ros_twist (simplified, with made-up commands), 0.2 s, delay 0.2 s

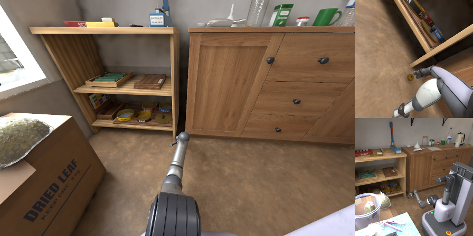R 90 -708 74, 0 0 -100, 26 -96 0, 81, tips 13 -10 103, 20 89 104, 5 89 105, -8 33 55. Base. Head -86 35. Camera 56 -89 773, 6 -81 -58, -100 -7 0

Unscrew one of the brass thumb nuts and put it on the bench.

twist: {linear: {x: 0.000, y: 0.000, z: -0.005}, angular: {x: 0.00, y: 0.00, z: 0.00}}
gripper: {position: 0.081}
thumb: {thumb_x: 0.000, thumb_y: 0.000, thumb_z: 0.000}
index: {index_x: 0.000, index_y: 0.000, index_z: 0.000}
middle: {middle_x: 0.000, middle_y: 0.000, middle_z: 0.000}
ring: {ring_x: 0.000, ring_y: 0.000, ring_z: 0.000}
cmd_vel: {linear: {x: 0.008, y: -0.134}, angular: {z: 0.00}}
head: {pan: 0.00, tilt: 0.00}
